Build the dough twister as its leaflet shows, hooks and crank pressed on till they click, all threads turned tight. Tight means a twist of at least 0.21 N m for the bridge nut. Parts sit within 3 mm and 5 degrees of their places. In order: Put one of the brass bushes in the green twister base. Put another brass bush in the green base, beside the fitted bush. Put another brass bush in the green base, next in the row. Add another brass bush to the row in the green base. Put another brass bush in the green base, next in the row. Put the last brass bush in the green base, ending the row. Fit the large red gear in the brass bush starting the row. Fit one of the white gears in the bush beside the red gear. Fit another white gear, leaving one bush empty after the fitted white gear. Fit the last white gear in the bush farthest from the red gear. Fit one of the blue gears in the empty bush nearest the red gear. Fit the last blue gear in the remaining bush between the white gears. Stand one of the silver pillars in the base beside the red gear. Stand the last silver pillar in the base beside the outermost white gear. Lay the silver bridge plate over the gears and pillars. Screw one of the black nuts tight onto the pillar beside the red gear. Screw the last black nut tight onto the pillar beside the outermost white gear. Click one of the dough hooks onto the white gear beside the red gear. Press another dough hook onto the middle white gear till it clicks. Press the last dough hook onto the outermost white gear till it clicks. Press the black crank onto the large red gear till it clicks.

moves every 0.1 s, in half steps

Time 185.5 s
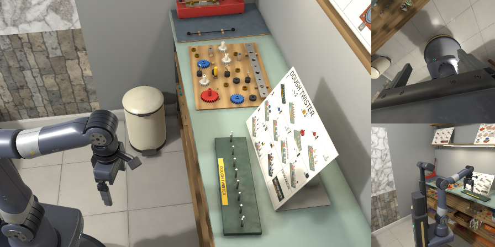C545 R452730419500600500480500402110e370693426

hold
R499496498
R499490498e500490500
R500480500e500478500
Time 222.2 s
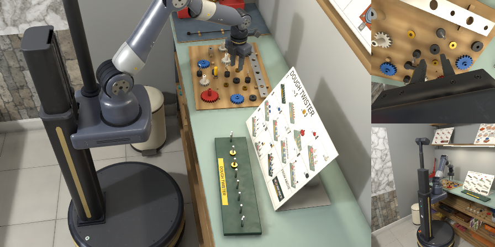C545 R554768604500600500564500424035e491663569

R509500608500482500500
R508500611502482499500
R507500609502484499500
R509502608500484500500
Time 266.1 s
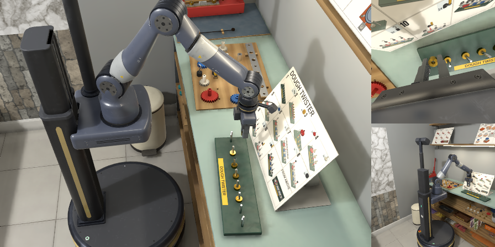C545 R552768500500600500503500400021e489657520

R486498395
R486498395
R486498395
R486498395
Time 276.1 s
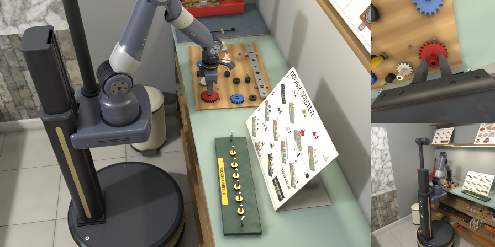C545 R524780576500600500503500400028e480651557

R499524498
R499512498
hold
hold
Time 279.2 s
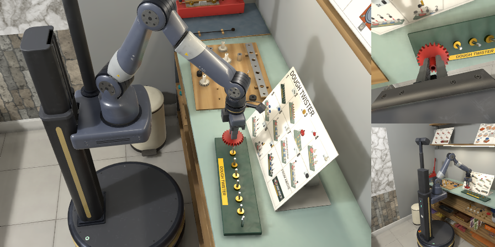C545 R542765496500600501512501401015e480651521

R507522464
R502516487
R500506496500498500500
R498500501
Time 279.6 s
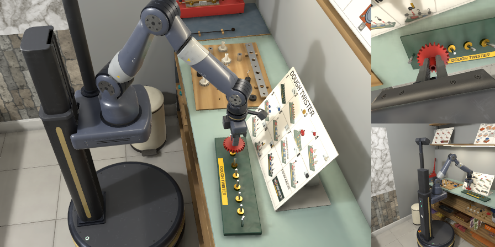C545 R543768493500600501513501401015e483654518

hold
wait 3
R499498503
hold
hold
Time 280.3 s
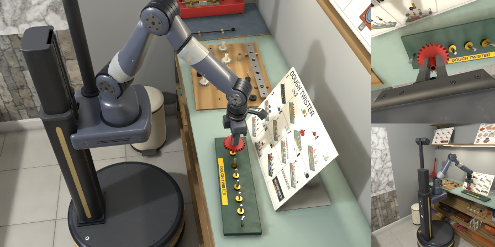C545 R543768493500600501512501401015e483654518

hold
R497502499
R496506500
R496508500497502499500
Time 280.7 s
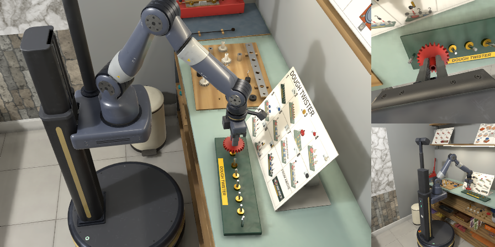C545 R543769493500600500512500401015e483654518

R497508499
R498508501500500500500
R498510501
R498510501
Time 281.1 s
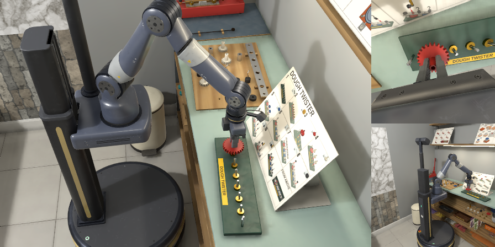C545 R542771493500600500512500401015e484654518

R498510501
R498510501
R498510501
R500508500
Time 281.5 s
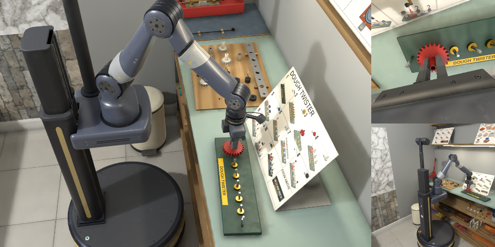C545 R542774493500600500512500401015e485655517

R500508500
R498510501
R498510501
R498508501
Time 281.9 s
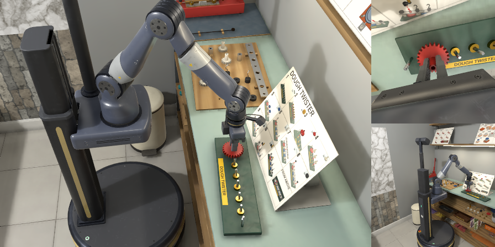C545 R542776493500600500512500401015e487656517

R500508500
R498510501
R498510501
R500508500
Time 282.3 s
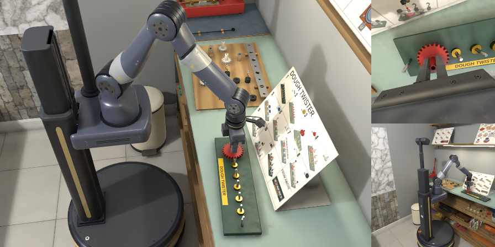C545 R542778493500600500512500401015e488657516

hold
hold
R498500501500500500511
hold
hold
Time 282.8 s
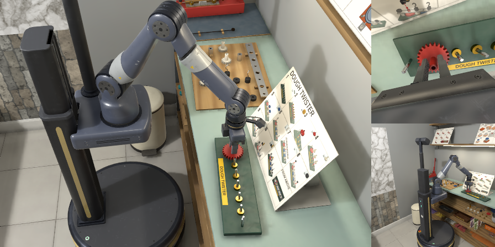C545 R542778493500600500512500401027e488658516

hold
R499494498
R499476498
R499454503
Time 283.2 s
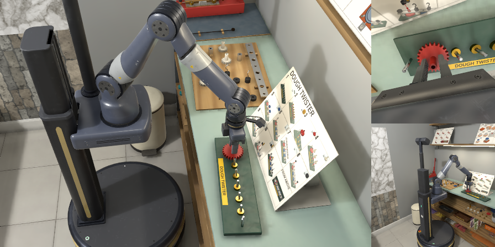C545 R542776493500600500512500401026e487657516

R498432517
R498426536
R500452567
R500486592500502500500
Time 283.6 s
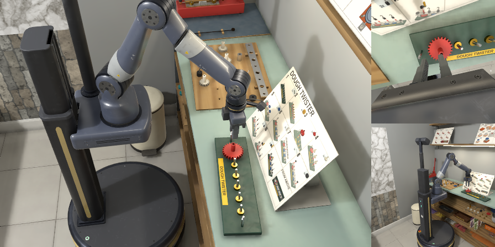C545 R543763501500600500512500401026e480651523

R501502606
R499504607
R498502605502502499500
R500502604
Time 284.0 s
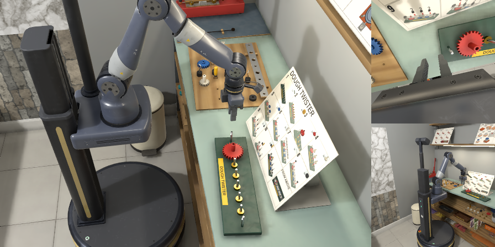C545 R543764524501600499510499401026e479649532

R501504606500502500500
R501504606500502500500
R499504607502502499500
R500504604
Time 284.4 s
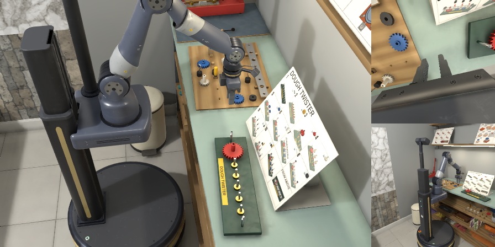C545 R543765548501600499509499400026e479649542

R502502603503502501500
R502502603
R499502607502502499500
R498504605
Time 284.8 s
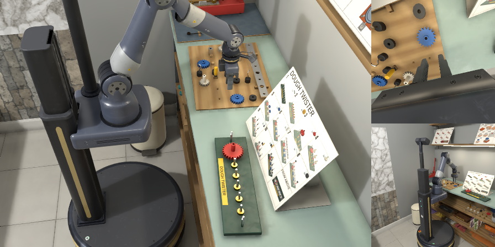C545 R543766571501600500507499400026e481651552

R500502604500502500500
R502502603
R502502603503502501500
R500504604
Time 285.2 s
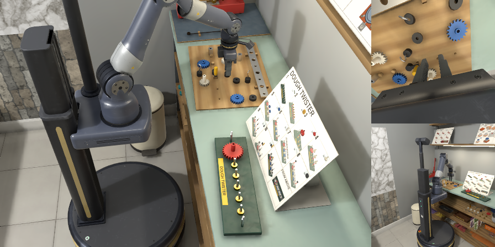C545 R544766591500600499506499400026e484655563

R500504604502502499500
R500502604
R500500604
R500502604501502502500
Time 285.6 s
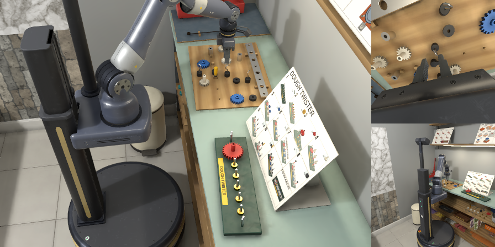C545 R544767617501600499505499400026e486662575

R500502604
R500502604502502499500
R499502602502502499500
R499504602
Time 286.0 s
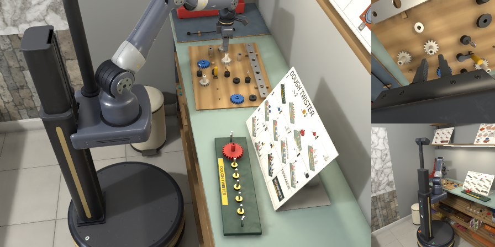C545 R544768640500600499503499400026e488673587

R501508601502502499500
R499512595
R499516570
R499518542
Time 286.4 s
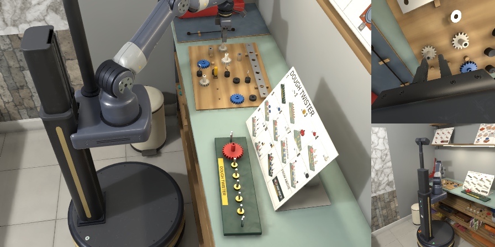C545 R544771660500600499502499400026e490688599

R500510516503502501500
R499502505
R499498498500500500500
hold
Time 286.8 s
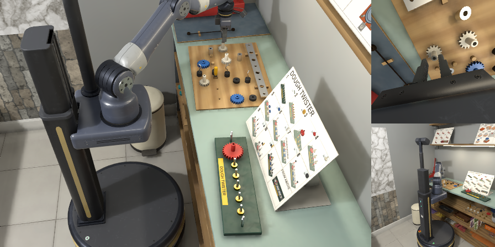C545 R544773662500600500501500400026e490691600

R499498498
hold
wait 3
R498496497
R499496494
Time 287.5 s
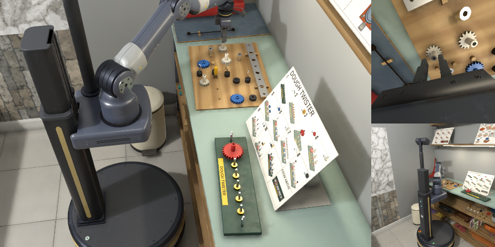C545 R544773662500600500502500400026e490691600

hold
hold
hold
R495510499
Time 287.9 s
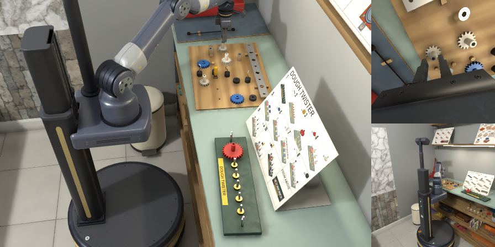C545 R544773662500600500502500400026e490691600

R495524499
R495536499
R496542498
R499538498
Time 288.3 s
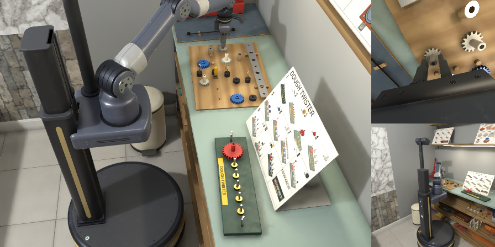C545 R543782662500600500502500400026e491693601

R499526498
R499510498
hold
hold
R499498498502500499485
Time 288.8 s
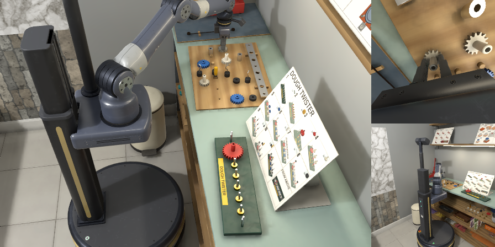C545 R543784662500600500502500400026e491695602

hold
R498498497500500500500
hold
R499498498
R499498498500500500495
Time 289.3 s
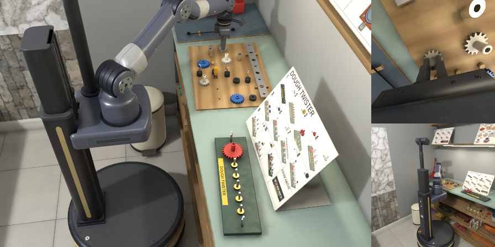C545 R544784662500600500502500400015e491695602

hold
hold
R498474497
R497450490
R497428471
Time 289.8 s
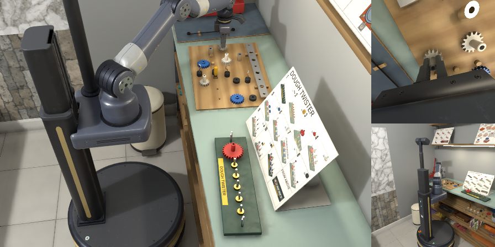C545 R543779661500600500502500400015e491692601

R499424445500502500500
R499436422
R498458404500502500500
R497478395498504501500
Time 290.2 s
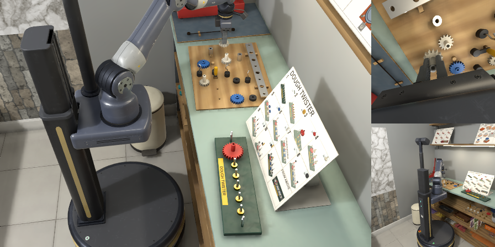C545 R544766646500600501500501400015e488675590

R498490393
R498498393500502500500
R497498391500502500500
R497496391500504500500
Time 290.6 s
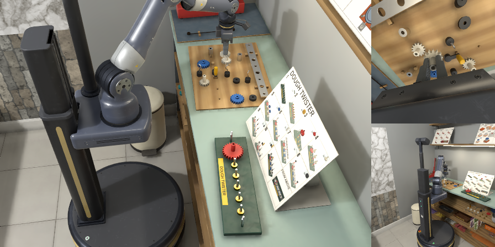C545 R543765623500600501498501400015e485663577

R498496393
R498498393498502501500
R499498390498504501500
R498498393
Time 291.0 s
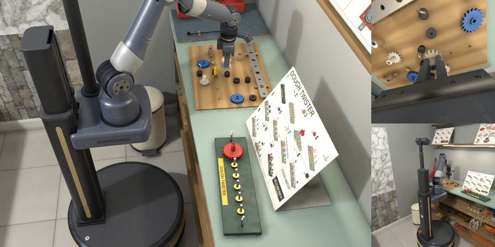C545 R543765600500600501496501400015e483656565

R498498393499502498500
R498498393499502498500
R497496391498504501500
R500498392
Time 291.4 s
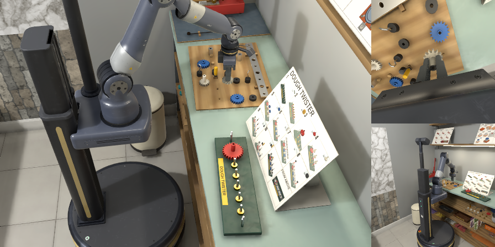C545 R543765576500600501494501400015e481652554

R500498392500504500500
R497498391
R497498391
R498498393497502499500
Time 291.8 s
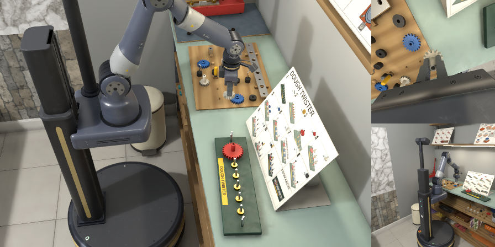C545 R543765553500600501492501400015e480649544

R498498393498504501500
R498498393498504501500
R498498393
R499498394499502498500
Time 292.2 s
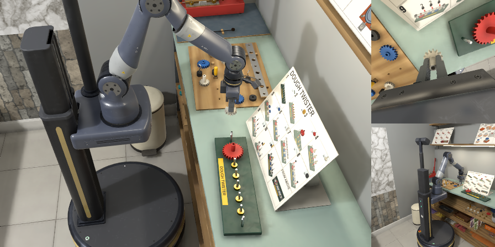C545 R543764530500600501490501401015e479649534

R500498392499504498500
R498498393
R499498394498504501500
R499498394
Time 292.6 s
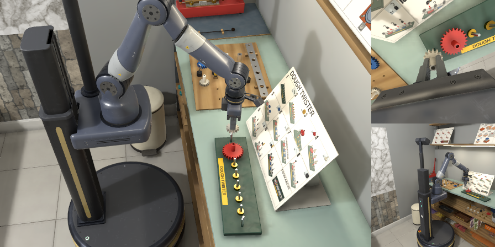C545 R543764506500600501487501401015e480650525

R499498394500502500500
R499498394500502500500
R499502402500504500500
R497512430
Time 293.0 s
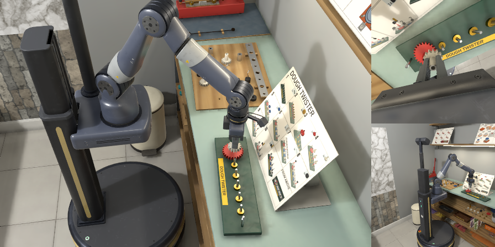C545 R543764484500600501485501401015e482654514

R499522462
R498518485
hold
hold
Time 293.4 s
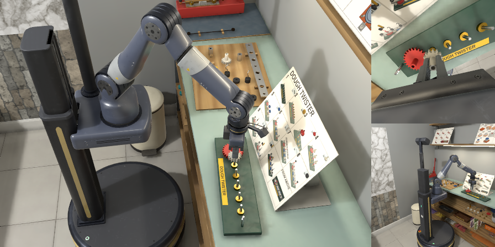C545 R542768478500600501485501401015e484656511

hold
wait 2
R500500504
hold
hold
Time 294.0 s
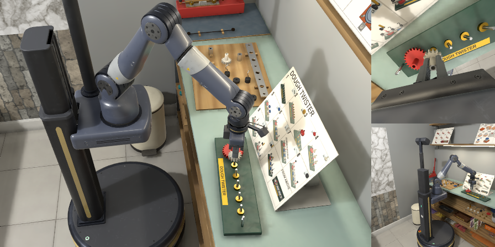C545 R543768479500600501485501401015e484656511

hold
R500500500
R500504500497500499500
R500508500
R500510500
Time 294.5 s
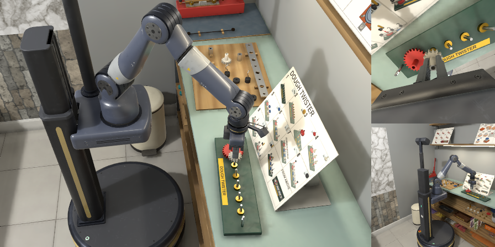C545 R543769479500600500485500401015e484657511

R500512500
R498510501
R498510501
R498510501
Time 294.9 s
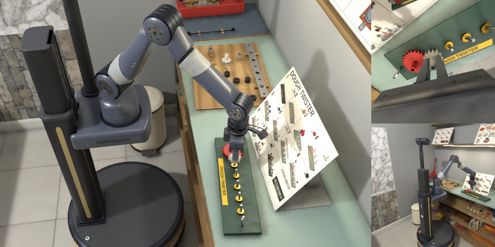C545 R543772479500600500485500401015e485658510

R500510500
R500508500
R498510501
R498510501
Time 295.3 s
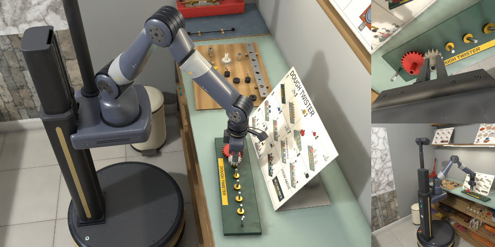C545 R543774479501600500485500401015e486659510

R500510500
R500510500
R500510500
R498508501
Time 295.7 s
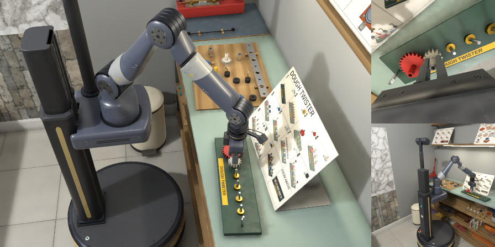C545 R543776479500600500485500401015e488660509

R498508501
R498510501
R500508500
hold
